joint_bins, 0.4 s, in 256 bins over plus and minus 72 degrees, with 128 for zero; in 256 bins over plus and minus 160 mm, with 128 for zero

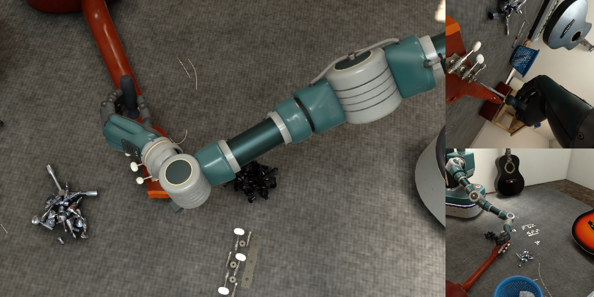R joints 50 25 -32 27 142 75 -161, 585 -573 147, -57 -79 -24, 82 -57 -7, 19, tips 4 28 124, 21 60 125, 4 63 126, -13 63 123, -27 60 109. Torso joints 8. Camera 823 -87 1004, -34 -33 -88, -80 60 8

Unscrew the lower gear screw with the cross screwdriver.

127 128 128 129 128 129 128 9 128 128 128 128 128 128 128 128 128 128 128 128 128 128 128 128
